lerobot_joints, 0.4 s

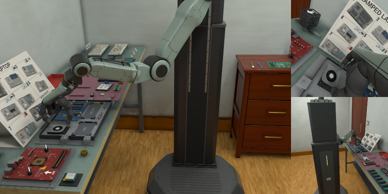R joints 54 33 77 -20 -80 36, 443 -592 46, 2 3 -100, -3 -100 -3, 42, tips 19 14 144, 20 97 145, 8 53 78, -13 51 69. Torso joints 611. Base. Camera 1442 -106 618, -90 -11 -41, -11 99 -4
{"j1.pos": 54.3, "j2.pos": 32.6, "j3.pos": 77.2, "j4.pos": -20.0, "j5.pos": -80.5, "j6.pos": 36.2, "grip.pos": 37, "thumb_x.pos": 18.5, "thumb_y.pos": 13.8, "thumb_z.pos": 143.8, "index_x.pos": 19.9, "index_y.pos": 97.2, "index_z.pos": 144.7, "middle_x.pos": 8.3, "middle_y.pos": 53.0, "middle_z.pos": 77.6, "ring_x.pos": -13.2, "ring_y.pos": 51.1, "ring_z.pos": 69.1, "t1.pos": 610.5, "forward.pos": 0.0, "left.pos": 0.0, "turn_left.pos": 0.0}

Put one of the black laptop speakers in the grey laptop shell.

{"j1.pos": 62.6, "j2.pos": 25.0, "j3.pos": 92.9, "j4.pos": -14.0, "j5.pos": -85.0, "j6.pos": 23.2, "grip.pos": 37, "thumb_x.pos": 19.5, "thumb_y.pos": 13.4, "thumb_z.pos": 144.3, "index_x.pos": 19.9, "index_y.pos": 98.4, "index_z.pos": 144.9, "middle_x.pos": 8.3, "middle_y.pos": 52.8, "middle_z.pos": 88.6, "ring_x.pos": -13.2, "ring_y.pos": 48.5, "ring_z.pos": 78.5, "t1.pos": 610.6, "forward.pos": -0.2, "left.pos": 0.0, "turn_left.pos": 0.0}
